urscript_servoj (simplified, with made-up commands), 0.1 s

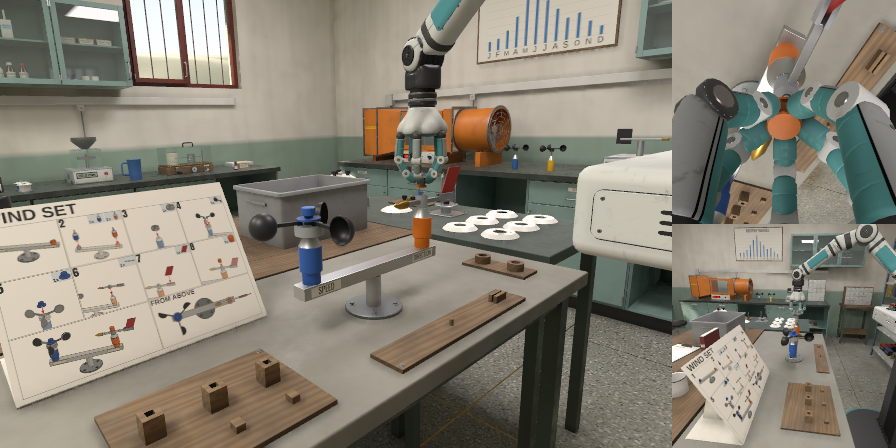R joints 13 35 90 0 55 -167, 638 -127 258, 0 0 -100, -90 43 0, 19, tips 0 -18 146, 17 -6 145, 11 13 146, -10 14 146, -16 -5 145. Torso joints 796. Base. Camera -9 616 380, 77 -60 -22, -62 -79 -3
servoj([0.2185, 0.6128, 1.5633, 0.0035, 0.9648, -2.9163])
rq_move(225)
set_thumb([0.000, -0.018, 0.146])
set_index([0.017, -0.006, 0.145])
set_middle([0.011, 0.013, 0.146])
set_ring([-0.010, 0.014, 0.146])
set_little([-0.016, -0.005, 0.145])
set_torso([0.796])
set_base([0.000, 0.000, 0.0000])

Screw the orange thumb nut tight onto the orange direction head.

servoj([0.2186, 0.6157, 1.5667, 0.0036, 0.9586, -2.9165])
rq_move(248)
set_thumb([0.000, -0.004, 0.138])
set_index([-0.001, -0.001, 0.135])
set_middle([-0.002, -0.002, 0.134])
set_ring([0.003, 0.000, 0.135])
set_little([-0.001, 0.000, 0.135])
set_base([0.000, 0.000, 0.0001])
